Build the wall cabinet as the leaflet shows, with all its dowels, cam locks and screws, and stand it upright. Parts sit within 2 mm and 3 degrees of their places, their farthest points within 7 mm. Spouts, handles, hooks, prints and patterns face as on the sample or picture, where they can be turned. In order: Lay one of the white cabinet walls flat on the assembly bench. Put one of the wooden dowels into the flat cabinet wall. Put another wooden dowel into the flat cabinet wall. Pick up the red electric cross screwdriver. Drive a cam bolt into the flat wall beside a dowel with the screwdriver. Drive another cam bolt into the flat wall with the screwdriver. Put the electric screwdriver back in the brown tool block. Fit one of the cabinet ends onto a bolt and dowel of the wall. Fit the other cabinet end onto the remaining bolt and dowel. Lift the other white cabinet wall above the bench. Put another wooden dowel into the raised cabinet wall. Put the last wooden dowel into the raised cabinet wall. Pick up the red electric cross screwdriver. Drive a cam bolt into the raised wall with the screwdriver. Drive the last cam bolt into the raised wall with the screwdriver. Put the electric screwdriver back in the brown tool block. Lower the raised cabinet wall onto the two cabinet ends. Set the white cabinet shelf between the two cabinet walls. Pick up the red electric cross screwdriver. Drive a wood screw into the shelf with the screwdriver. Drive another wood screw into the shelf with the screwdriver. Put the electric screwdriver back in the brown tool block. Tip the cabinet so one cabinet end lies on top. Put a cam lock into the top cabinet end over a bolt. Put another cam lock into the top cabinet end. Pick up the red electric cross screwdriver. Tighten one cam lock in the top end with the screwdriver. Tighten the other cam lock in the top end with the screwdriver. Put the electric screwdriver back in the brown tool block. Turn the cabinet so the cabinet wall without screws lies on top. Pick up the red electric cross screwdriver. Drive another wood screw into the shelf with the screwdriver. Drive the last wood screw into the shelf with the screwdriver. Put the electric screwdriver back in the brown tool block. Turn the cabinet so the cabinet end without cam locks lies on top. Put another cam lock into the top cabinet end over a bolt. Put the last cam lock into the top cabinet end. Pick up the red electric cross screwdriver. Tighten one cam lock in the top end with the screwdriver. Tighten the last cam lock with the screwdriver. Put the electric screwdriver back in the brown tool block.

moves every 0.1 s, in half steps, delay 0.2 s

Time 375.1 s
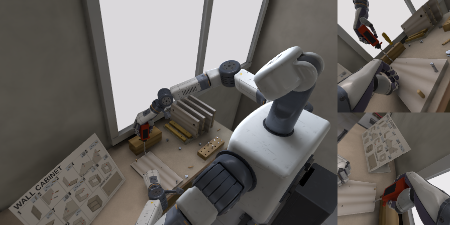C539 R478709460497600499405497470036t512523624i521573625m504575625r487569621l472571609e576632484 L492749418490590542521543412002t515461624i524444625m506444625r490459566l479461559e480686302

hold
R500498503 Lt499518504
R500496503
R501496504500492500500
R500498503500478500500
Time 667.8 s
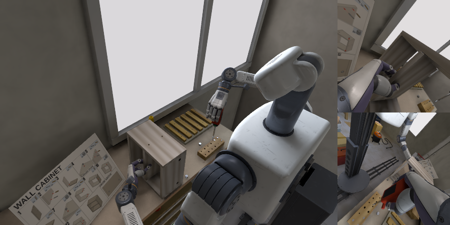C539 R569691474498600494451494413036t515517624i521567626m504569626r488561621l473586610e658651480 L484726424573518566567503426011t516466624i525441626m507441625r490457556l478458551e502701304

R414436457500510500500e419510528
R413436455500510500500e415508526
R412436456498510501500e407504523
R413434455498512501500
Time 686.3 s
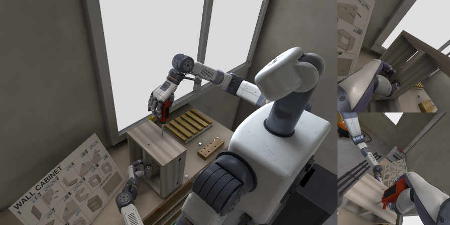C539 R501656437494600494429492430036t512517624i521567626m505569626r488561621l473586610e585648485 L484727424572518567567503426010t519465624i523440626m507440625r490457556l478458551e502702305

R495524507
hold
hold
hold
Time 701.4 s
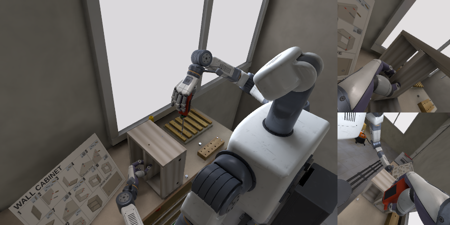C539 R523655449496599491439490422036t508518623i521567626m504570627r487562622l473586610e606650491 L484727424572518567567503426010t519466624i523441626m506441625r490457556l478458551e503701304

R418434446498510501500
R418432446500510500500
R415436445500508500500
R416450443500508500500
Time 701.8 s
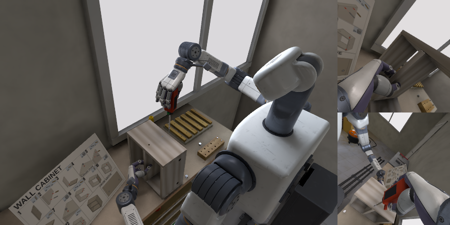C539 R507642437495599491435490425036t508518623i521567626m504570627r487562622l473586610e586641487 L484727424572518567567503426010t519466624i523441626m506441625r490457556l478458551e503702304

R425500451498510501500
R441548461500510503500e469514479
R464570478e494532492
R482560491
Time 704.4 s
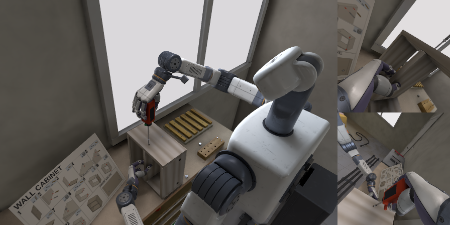C539 R487648424494599491428489432036t508518623i520567626m504570626r487562622l473586610e570640479 L484727424572518566567503426010t519466624i523441626m507441625r490457556l478458551e503701304

R498502501
hold
hold
hold
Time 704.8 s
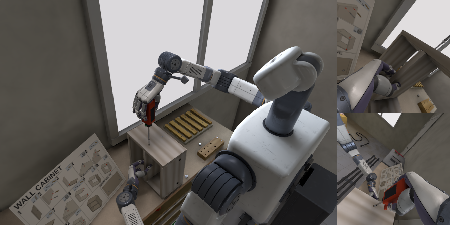C539 R487648424494599491428489432036t508518623i520567626m504570626r487562622l473586610e570640479 L484727424572518566567503426010t519466624i523441626m507441625r490457556l478458551e503701304

R497504500
R497508500
R498512501
R500512503
R500510503
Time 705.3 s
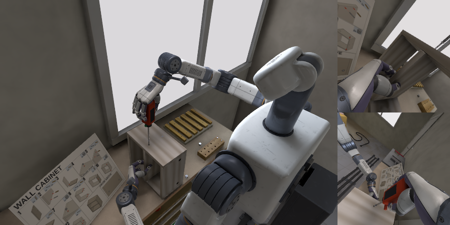C539 R487649424494599491428489432036t508518623i520567626m504570626r487562622l473586610e570641479 L484727424572518566567503426010t519466624i523441626m507441625r490457556l478458551e503701304

R500508503 Lt498475490i498516494m498510496
R498506501
R498506501
R498504501
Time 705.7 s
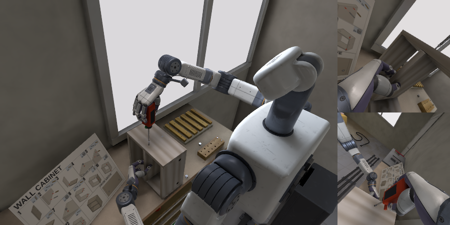C539 R487652424494599491428489432036t508518623i520567626m504570626r487562622l473586610e571642479 L484727424572518566567503426010t519466624i523441626m507441625r490457556l478458551e503701304

R498504501
R498506501
R498508501
hold
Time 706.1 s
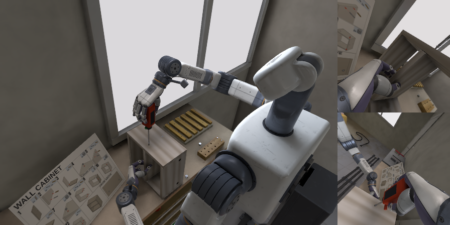C539 R487652424494599491428489432036t508518623i520567626m504570626r487562622l473586610e571643479 L484727424572518567567503426010t520466624i524441626m506441625r490457556l478458551e503701304

hold
hold
R498500501
R498494501
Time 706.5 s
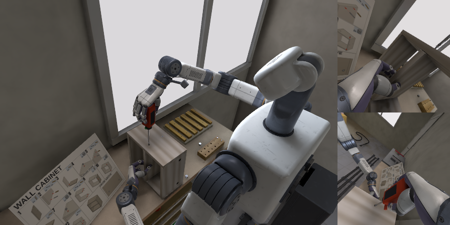C539 R487653424493599491428489432036t508518623i520567626m504570626r487562622l473586610e571643479 L484727424572518567567503426010t520466624i524440626m506440625r490457556l478458551e503701304

R498496501
R498498501
R500502500
R498504501
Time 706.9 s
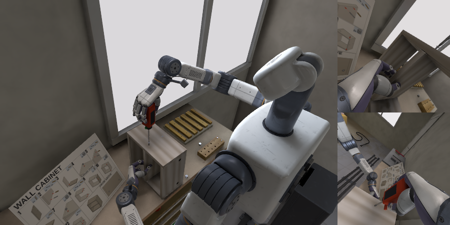C539 R487652424494599491428489431036t507518623i520567626m504570626r487562622l473586610e571642479 L484727424572518566567503426010t520466624i524440626m506441625r490457556l478458551e503701304

R498506501
R498508501 Li496517493m500511495
hold
hold
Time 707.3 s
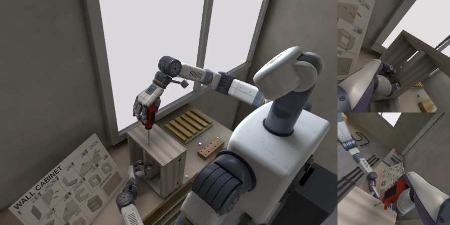C539 R487653424494599491428489432036t507518623i520567626m504570626r487562622l473586610e571643479 L484727424572518567567503426010t520466624i524440626m506441625r490457556l478458551e503701304

hold
R498510504
R498512504
R500516503
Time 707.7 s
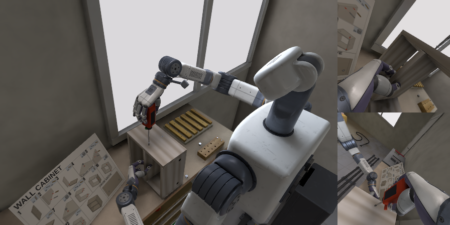C539 R487653424494599491428489431036t507518623i520567626m504570626r487562622l473586610e571643479 L484727424572518567567503426010t520466624i523440626m508441625r490457556l478458551e503701304

R500518503
R498520504
R498522504
R498522504
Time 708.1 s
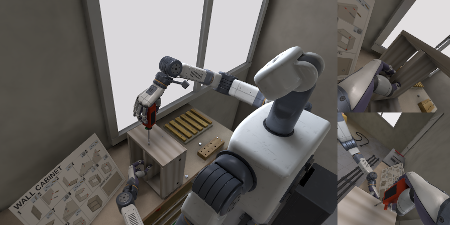C539 R487653424493599491428489431036t507518623i520567626m504570626r487562622l473586610e572643479 L484727424572518567567503426010t520465624i523440626m508441625r490457556l478458551e503701304

R498522504
R497522505
hold
hold
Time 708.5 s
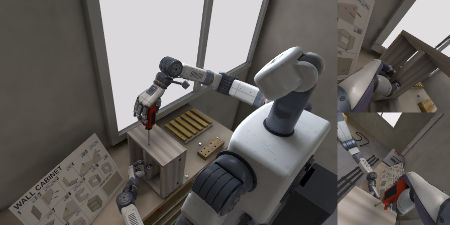C539 R488653424493599491428488431036t507518623i520567626m504571626r487562622l473586610e572644479 L484727424572518567567503426010t520465624i523440626m508440625r490457556l478458551e503701304

hold
hold
R498520504
R498520504
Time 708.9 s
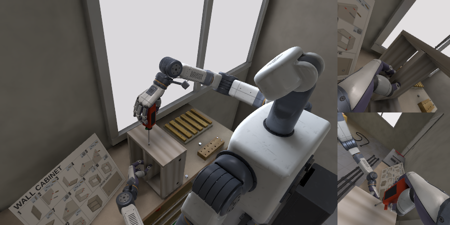C539 R487653424493599491428488431036t507518623i520567626m504571626r487562622l473586610e572644479 L484727424572518567567503426010t520465624i523440626m508441625r490457556l478458551e503701304

hold
R497520503t504533491
hold
R497520503
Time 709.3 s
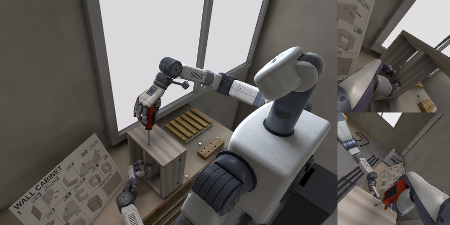C539 R488654424493599491428488431036t507518623i520567626m504571626r487562622l473586610e572644479 L484727424572518567567503426010t520465624i523440626m508440625r490457556l478458551e503701304

hold
hold
R497520505
hold
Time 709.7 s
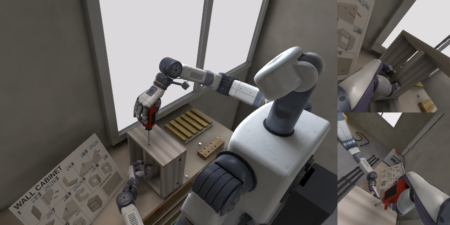C539 R487654424493599491428488431036t507518623i520567626m504571626r487562622l473586610e572644479 L484727424572518567567503426010t520465624i523440626m508440625r490457556l478458551e503701304

hold
hold
R497520503
hold
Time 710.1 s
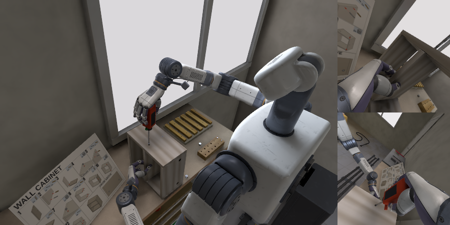C539 R487654424493599491428488431036t507518623i520567626m504571626r487562622l473586610e572644479 L484727424572518567567503426010t520465624i523440626m508440625r490457556l478458551e503701304

hold
hold
R498520504
hold
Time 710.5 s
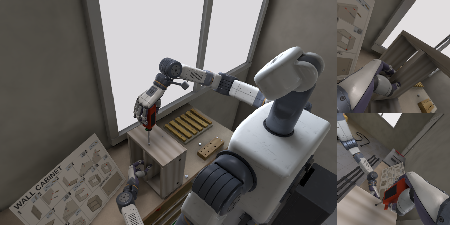C539 R487654424493599491428488431036t507518623i520567626m504571626r487562622l473586610e572644479 L484727424572518567567503426010t520465624i523440626m508440625r490457556l478458551e503701304

Rt505533491
hold
R495520504
hold
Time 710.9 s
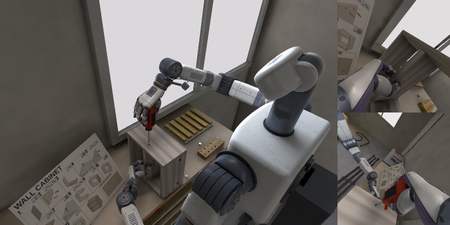C539 R487654424493599491429488431036t507518623i520567626m504571626r487562622l473586610e572644479 L484727424572518567567503426010t520465624i523440626m508440625r490457556l478458551e503701304

R497520503 Li498516494m498511495
hold
hold
hold
